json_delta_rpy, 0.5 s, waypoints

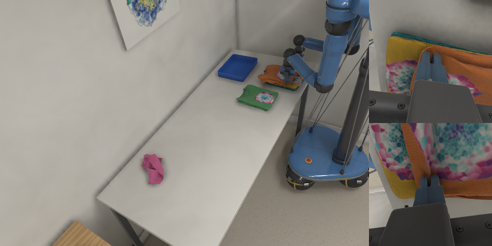R 335 -125 862, 0 14 -99, 100 0 0, 3. L 339 15 861, 0 -6 -100, 100 0 0, 4. Base. Camera -90 1655 2086, 49 -55 -68, -83 -53 -16

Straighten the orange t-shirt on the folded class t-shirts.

{"right": {"position": {"x": -2.6, "y": -0.4, "z": 5.8}, "rotation": {"roll": 0.1, "pitch": -1.8, "yaw": 0.0}, "grip": 0.06}, "left": {"position": {"x": -3.1, "y": 0.3, "z": 4.8}, "rotation": {"roll": 0.1, "pitch": -1.8, "yaw": 0.0}, "grip": 0.06}, "base": {"forward": 0.1, "left": 0.3, "turn_left": 0.0}}
